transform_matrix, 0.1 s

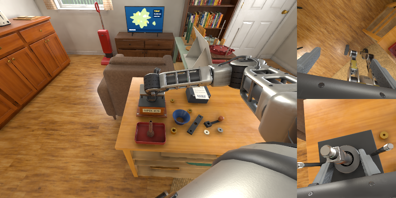R 508 -257 118, 50 -28 -82, -49 -87 0, 54. L 417 288 426, 0 0 -100, 0 -100 0, 110. Base. Head -27 46. Camera 112 -36 548, 62 -31 -72, -45 -89 0
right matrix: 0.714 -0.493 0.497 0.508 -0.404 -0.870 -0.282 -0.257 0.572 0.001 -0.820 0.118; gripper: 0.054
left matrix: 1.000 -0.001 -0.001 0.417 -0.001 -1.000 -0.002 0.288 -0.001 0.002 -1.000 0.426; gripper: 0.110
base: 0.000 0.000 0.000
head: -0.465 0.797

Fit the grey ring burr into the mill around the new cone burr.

right matrix: 0.713 -0.492 0.499 0.507 -0.403 -0.870 -0.282 -0.257 0.574 0.000 -0.819 0.114; gripper: 0.043
